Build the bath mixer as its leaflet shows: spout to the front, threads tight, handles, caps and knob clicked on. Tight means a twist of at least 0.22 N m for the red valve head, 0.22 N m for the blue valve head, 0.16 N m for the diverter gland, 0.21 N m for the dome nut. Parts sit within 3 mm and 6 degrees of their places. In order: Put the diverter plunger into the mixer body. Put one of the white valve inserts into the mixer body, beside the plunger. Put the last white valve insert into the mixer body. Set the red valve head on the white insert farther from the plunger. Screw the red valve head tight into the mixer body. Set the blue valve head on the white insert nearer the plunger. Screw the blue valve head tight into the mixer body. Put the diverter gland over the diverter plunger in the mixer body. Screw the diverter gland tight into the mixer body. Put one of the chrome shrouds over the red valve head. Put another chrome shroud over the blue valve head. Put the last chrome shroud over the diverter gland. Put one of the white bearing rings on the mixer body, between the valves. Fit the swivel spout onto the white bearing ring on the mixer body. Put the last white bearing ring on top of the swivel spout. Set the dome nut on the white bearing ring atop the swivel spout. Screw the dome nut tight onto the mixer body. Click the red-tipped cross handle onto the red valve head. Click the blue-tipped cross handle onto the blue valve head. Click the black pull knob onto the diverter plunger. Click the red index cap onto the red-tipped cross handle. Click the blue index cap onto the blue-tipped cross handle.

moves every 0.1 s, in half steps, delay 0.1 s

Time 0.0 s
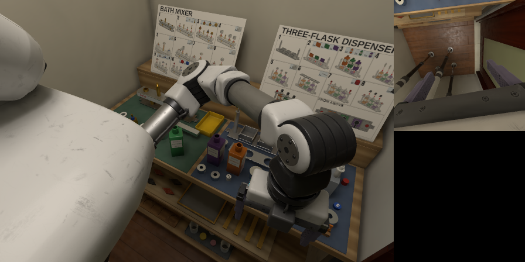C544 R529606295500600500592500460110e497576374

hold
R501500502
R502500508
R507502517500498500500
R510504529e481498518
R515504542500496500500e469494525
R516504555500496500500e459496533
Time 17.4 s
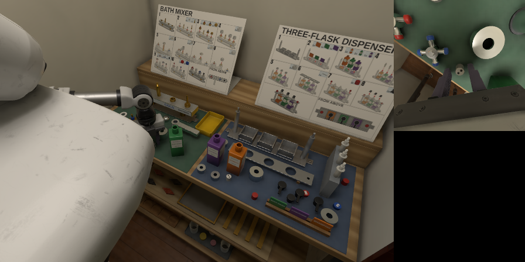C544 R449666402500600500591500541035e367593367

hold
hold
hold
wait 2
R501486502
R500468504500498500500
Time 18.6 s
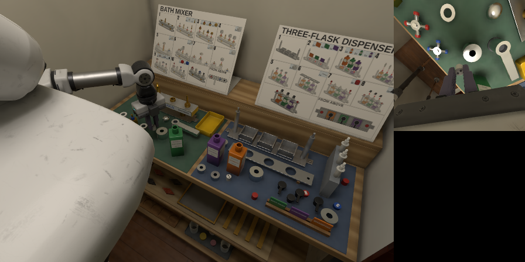C544 R453643415500600500570500572016e374582371

R534446610500408500500e564488558
R534472614500404500500e568508565
R534492614503404501500e571512562
R535502612503408501500
R531504605503414501500
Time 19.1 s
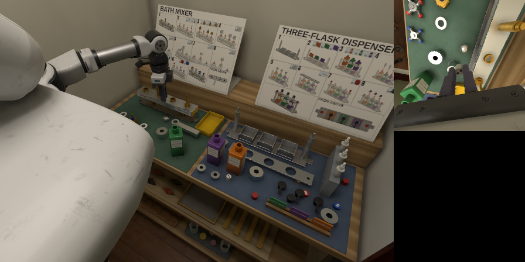C544 R462635444500600499492501600016e393582387

R523508584503430501500
R517514560503450501500
R508522533502472499500
R503526512
R499518503500498500500
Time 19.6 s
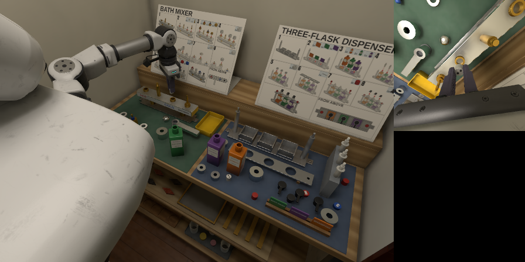C544 R466639457501600500454500589016e403584393

R500508500
hold
hold
hold
R501504502
R504508502501500502500
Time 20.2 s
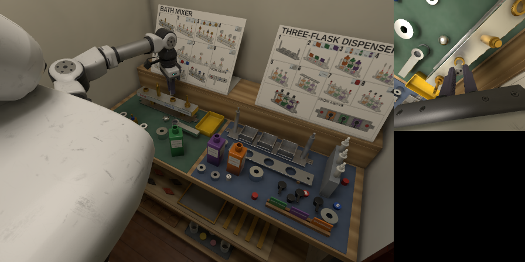C544 R466640457501600500454500589016e403584393

R504512502
R501510502
R500510500
R499510498
R500512500
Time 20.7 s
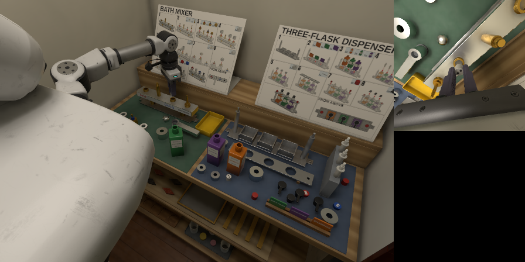C544 R466643458500600500454500589016e403585393

R500512500
R500512500
R500510500
R500510500
R500512500
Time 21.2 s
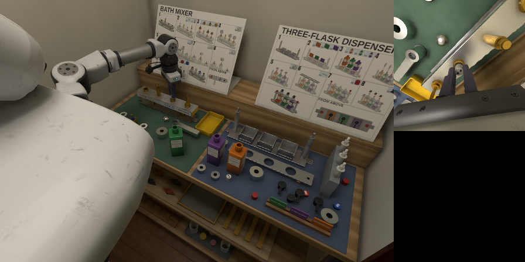C544 R466646458500600500454500589016e403587394

R500512500
R500514500
R501500502
hold
hold
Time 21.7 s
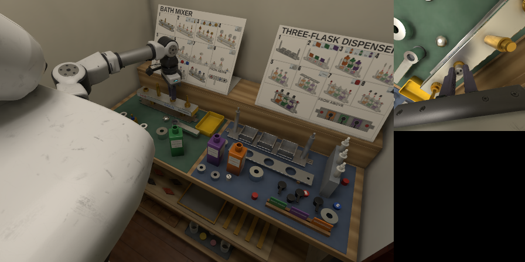C544 R466647458499600500454500589016e403587394

hold
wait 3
R500504500
R500506500
R500510500
hold
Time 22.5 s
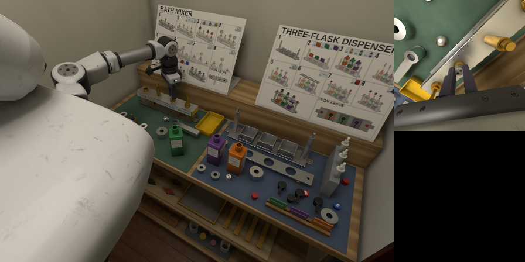C544 R466648457500600500454500589016e402587394

R500504500
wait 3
R500498500500500500513
hold
R500500500
hold
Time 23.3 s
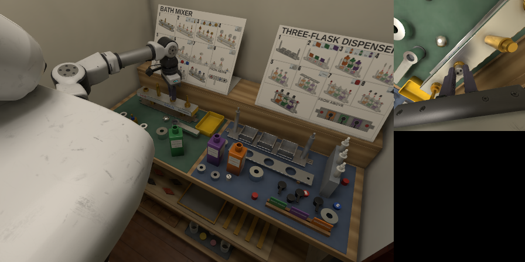C544 R466648457500600500454499589016e402587394

hold
hold
R500490500
R502472499500502500500
R506446487500510500500
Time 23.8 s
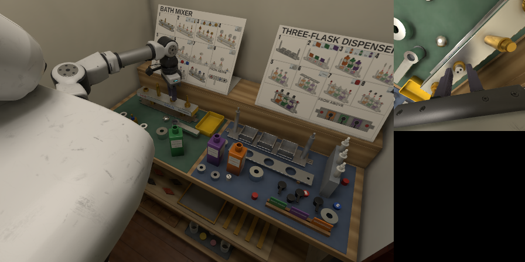C544 R466645457500600501454499589029e403586394

R514420469498526504500
R526416441497548506500
R538436415497570511500
R546464397498586513500
R551484389501594513500
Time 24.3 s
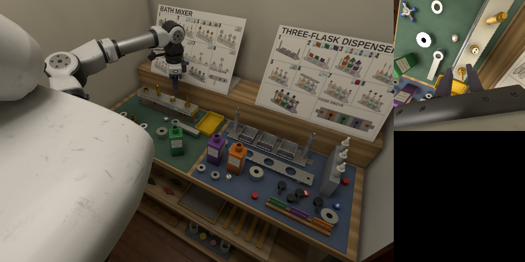C544 R474628440493600501502499600029e403577390

R553496385504598514500
R554500387505598513500
R556502386505598513500
R557502388509598511500
R559502387510598508500
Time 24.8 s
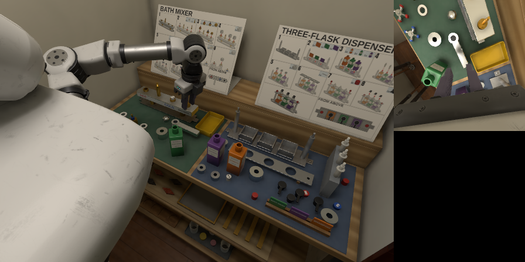C544 R487628414488598515574499568029e405574390

R560500388510598506500
R562502387511598503500
R562508387513598502500e545540534
R562524385513596499500e554554540
R565548385511596496500
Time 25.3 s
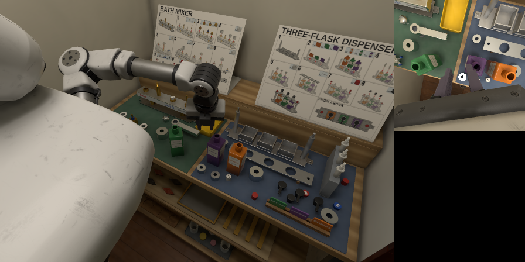C544 R505630381508595532597500476029e417579396

R559570391510590494500
R550584403508578493500
R538578427503558494500
R523558456502534496500
R511532480501516497500
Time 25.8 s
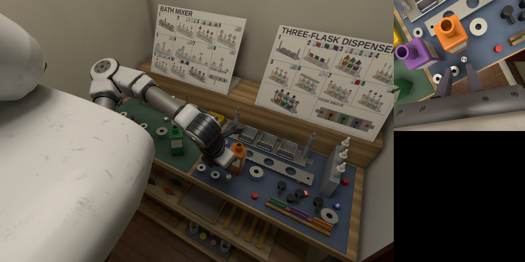C544 R517648360530591527565500424029e430589402

R503512494
R500504500
hold
hold
hold
R504508502500496500500
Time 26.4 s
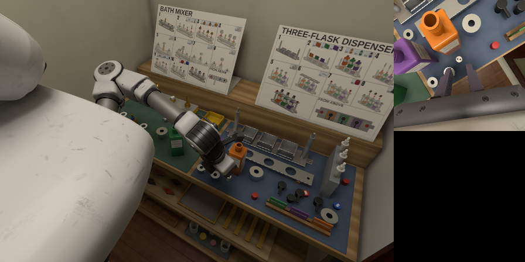C544 R517649359532591526563500423029e430590402

R509520507500492500500
R516538511500490500500
R519550517500488500500
R520554518
R516550516
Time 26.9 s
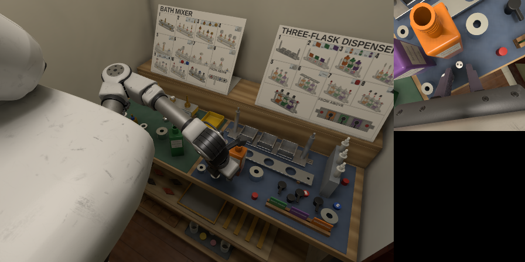C544 R521658362529591528569500428029e435593403

R511536510
R506520506e505516501
R504508502e503510501
Re501508502
hold
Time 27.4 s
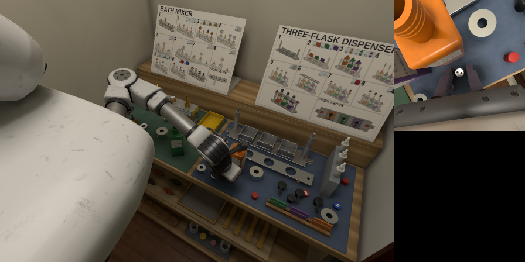C544 R523665364529591528569500428029e437598404

hold
R498500501500500500479
hold
R500500500
hold
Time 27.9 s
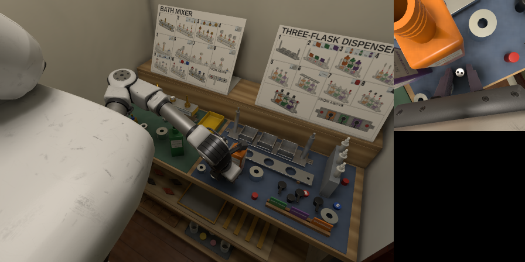C544 R523665364530591528569500428022e437598404

hold
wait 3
R498492497
R494480494
R489466490
R485456486
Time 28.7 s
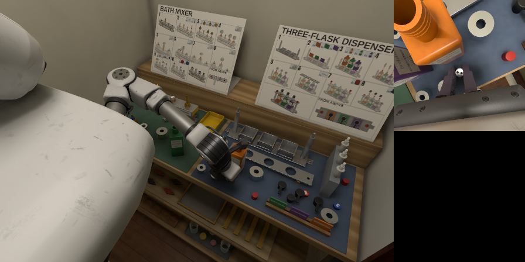C544 R522661363530591528569500428016e436596403

R484450484
R485450486
R490454492
R494452501500498500500
R488430519500496500500
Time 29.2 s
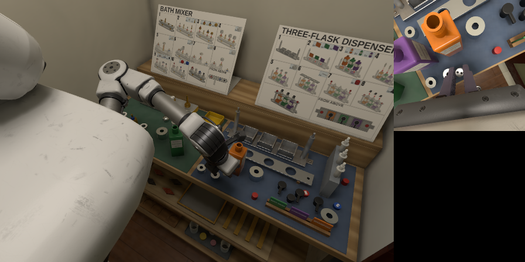C544 R519649360530591528569500428016e434590402

R475406540500494500500e438476485
R455398566500490500500e410488481
R439406586500486500500
R429434600500484500500
R425466606501482502500
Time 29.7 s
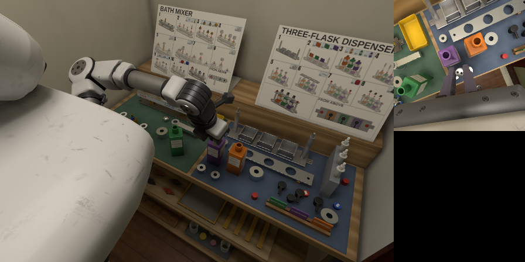C544 R508626375527591530575499434016e415585398

R426488608501482502500
R425498606501482502500
R425500606500482500500
R424500607500482500500
R424500607502482499500
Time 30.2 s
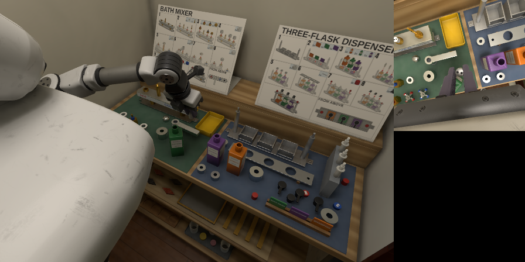C544 R486623406521592534586499448016e387595387

R425500606503482501500
R424500605501482502500
R424500605501482502500e473522481
R425500606502482499500e479518484
R425500606502482499500e487512489
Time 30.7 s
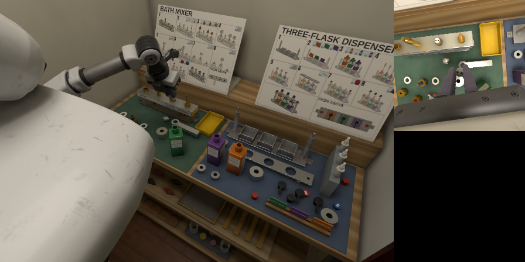C544 R465623433516592537593499463016e378601381

R425498606503484501500
R425500606501484502500
R425500606501482502500
R425502606503482501500
R426512604503482501500
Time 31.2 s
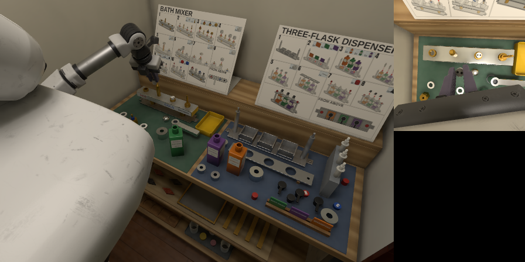C544 R445624461509592539597500477016e378601381

R432528598503484501500
R447552580503486501500
R462568557503490501500
R479562531
R494542513500498500500
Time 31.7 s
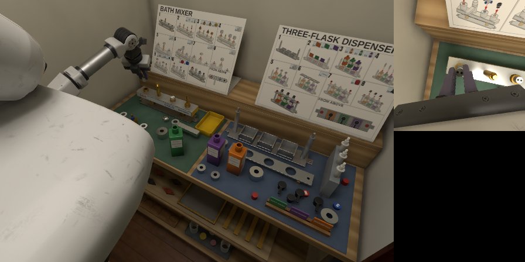C544 R432636479505591540599500487016e380606383

R502520503
R503506501
hold
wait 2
R500504500
R499508498e496514500
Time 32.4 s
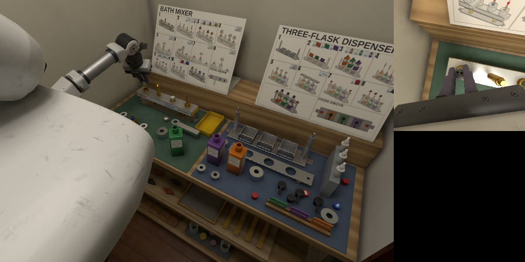C544 R432639479505592540599500488016e380608383

R499512498
R499512498
R500512500
R500512500
R500512500
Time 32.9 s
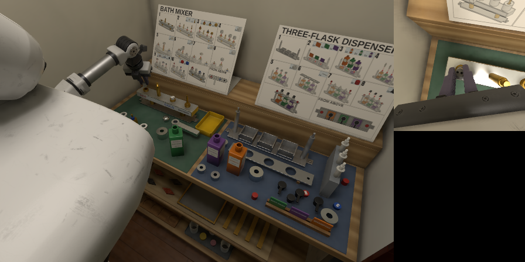C544 R432642479505592540599500488016e380610383

R500512500
R500512500
R500512500
R500512500
R500512500
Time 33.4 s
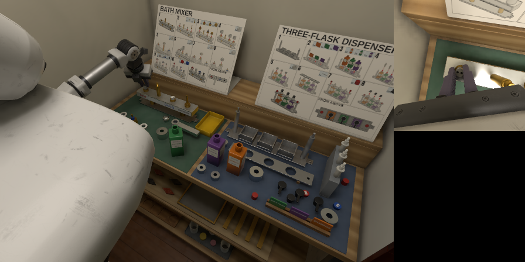C544 R432645479505592540599500488016e379612383

R500512500
R500512500500500500500
hold
R500502500
hold
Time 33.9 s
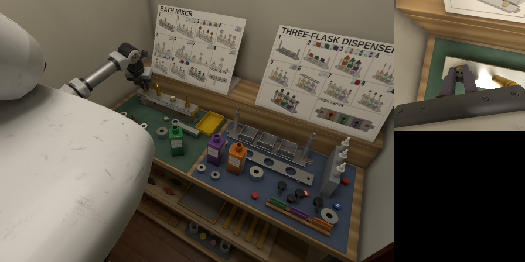C544 R432648479505591540599500488016e379613383

hold
R500500500500500500513
hold
hold
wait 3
R500492500500500500505
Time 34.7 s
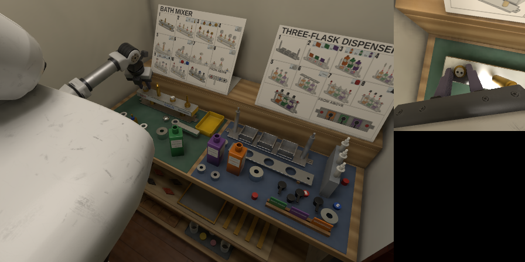C544 R432648479505591540599500488029e379613383

R499478498
R494464490498498501506
R485460474494492501500
R472468452488482500506
R457488426483472498500
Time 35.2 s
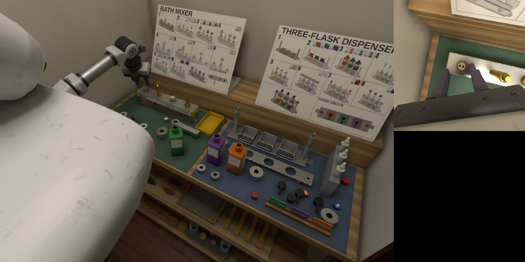C544 R429640473502593537600500494046e377608381

R444508405477466500506
R439520392474462499500e455510450
R438526386472460496500
R438532386473460493500e449496433
R440532389474462492500e449480425
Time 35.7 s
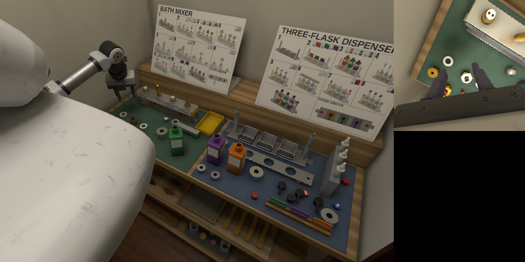C544 R415644449496598518597499524052e367609370

R445530398477464493500e456470424
R456526417480470493500e466478434
R471518443484480493500
R483510466491488496500
hold
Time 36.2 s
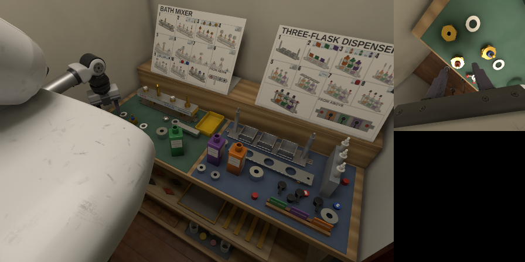C544 R403650427500600501587500549052e356605351

hold
R500500500
hold
R500504500
R502514499
R502530499499502498500
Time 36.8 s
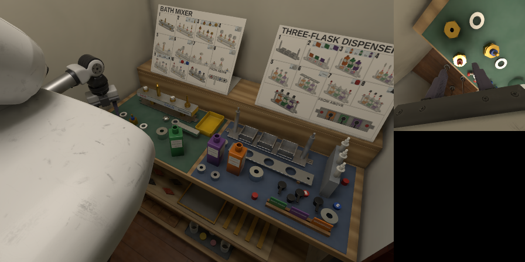C544 R403651427500600500587500550052e356605351

R502550499
R500560500500502500500
R501562502
R500552500
R500534500
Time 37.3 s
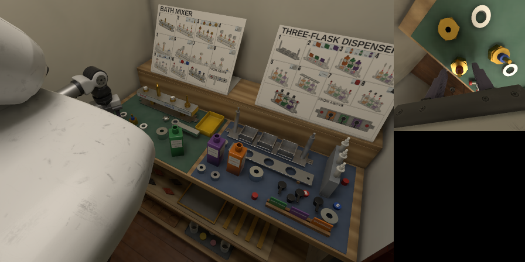C544 R404664427500600500588500548052e356613351

R500516500
R500506500
hold
hold
R500500500500500500471
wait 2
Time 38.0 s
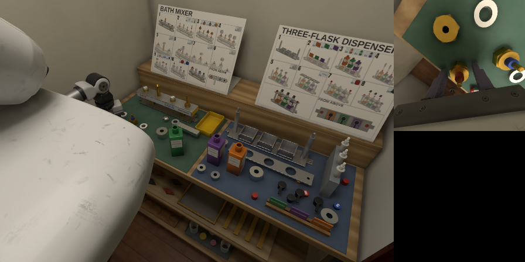C544 R403668427500600500588500548052e356614350

hold
hold
hold
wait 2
R500484500
R502462503500496500500
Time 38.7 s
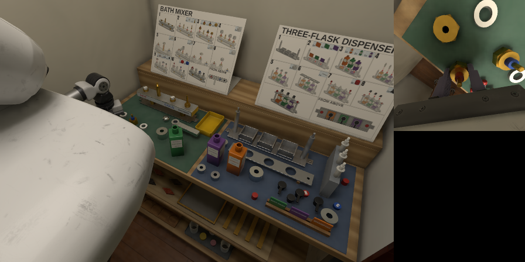C544 R404668427500600500588500548034e356613350

R506428510500480500500
R513404522500462500500
R520394537500436500500
R528402551499416498500
R532430558499402498500
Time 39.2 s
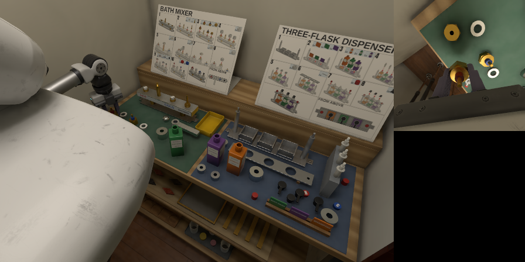C544 R406649431500600500571500570034e359603356

R534460561500396500500
R534484561500394500500
R534496561500394500500
R534500561501394502500
R533500560501394502500
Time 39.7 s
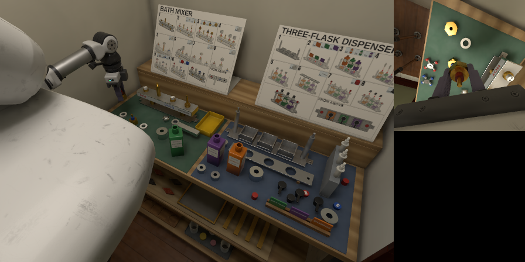C544 R416638449500600499476501597034e373592373

R533500560503394501500e548492546
R534500561502394499500e551498547
R532500562502394499500
R532498562501394502500
R533498560501394502500
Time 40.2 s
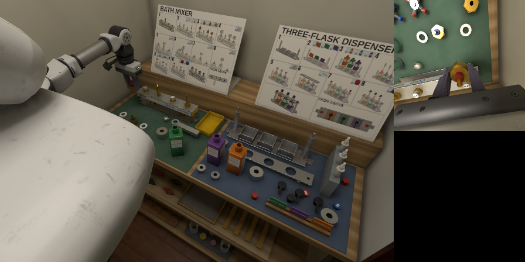C544 R424638465500600500406500535034e387590386

R532500558502398499500
R526506548502416499500
R518514536500438500500
R512522521501462502500
R505528509501482502500
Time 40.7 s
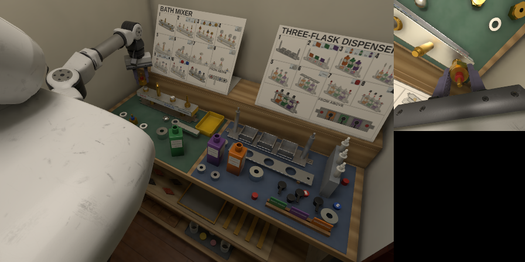C544 R431640477500600500408500462034e400591394

R501518502
hold
hold
R500500500
R500504500
R500508500499500498500
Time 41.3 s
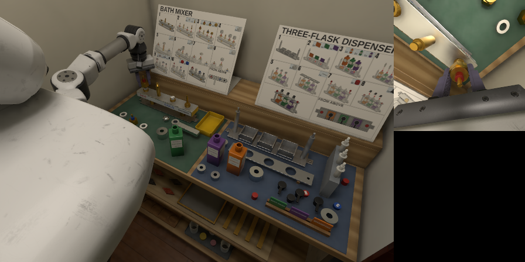C544 R432644478499600500409499458034e400592394

R500512500
R498512501
R500512500
R500510500
R500510500
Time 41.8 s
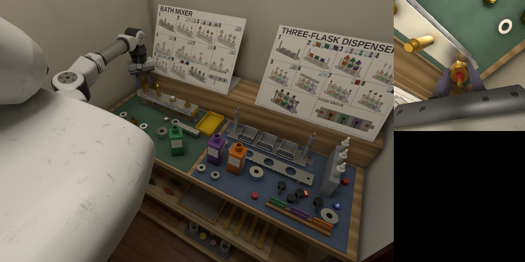C544 R432647478500600500409500458034e400594394

R500510500
R500510500
R500510500
hold
R500500500
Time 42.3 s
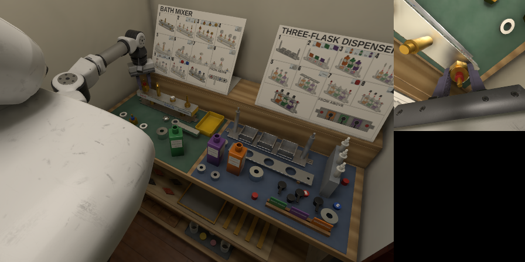C544 R431648478500600500409500458034e399595394

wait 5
R500504500
R500506500
R500508500
hold
hold
